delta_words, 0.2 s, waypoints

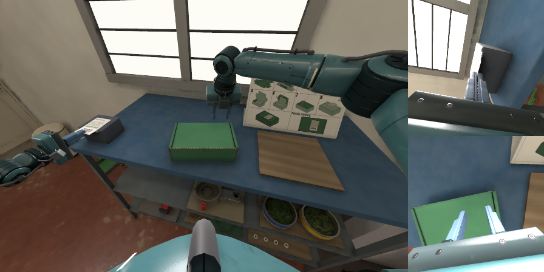R 64 290 470, 1 96 27, 100 -1 1, 40. L -487 348 430, 25 11 96, -3 99 -11, 0. Base. Head 0 40. Camera 1247, 0 64 77, 100 0 0

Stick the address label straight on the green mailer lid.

R down 1 away 1 tipaway 0 L right 3 up 10 tipnear 1 close 1 B500500500
